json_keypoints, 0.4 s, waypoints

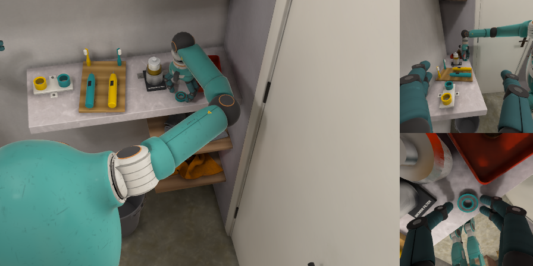R 547 -359 24, 0 1 -100, -48 -88 0, 49, tips 0 -34 145, 12 33 146, -12 33 147. L 481 208 215, 10 -99 -7, -99 -9 -6, 126, tips 0 75 145, 12 -74 147, -12 -74 147. Base. Camera -618 -320 1357, 60 -6 -80, -2 -100 6
{"right": {"points": [547.8, -360.1, 144.0, 564.1, -329.1, 24.1, 530.8, -389.8, 23.9], "thumb": [0.0, -33.6, 145.4], "index": [11.5, 32.8, 146.4], "middle": [-11.5, 32.7, 146.7]}, "left": {"points": [469.0, 326.9, 223.0, 408.0, 201.0, 210.5, 553.3, 214.5, 218.8], "thumb": [0.0, 75.1, 145.4], "index": [11.5, -74.1, 146.5], "middle": [-11.5, -74.1, 146.5]}, "base": [0.0, 0.0, 0.000]}

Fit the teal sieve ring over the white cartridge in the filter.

{"right": {"points": [547.0, -359.4, 135.9, 564.0, -330.0, 15.9, 531.2, -389.8, 16.0], "thumb": [0.0, -31.3, 145.2], "index": [11.5, 30.2, 146.2], "middle": [-11.5, 30.1, 146.7]}, "left": {"points": [469.1, 327.2, 223.0, 408.1, 201.2, 210.4, 553.4, 214.8, 218.7]}}
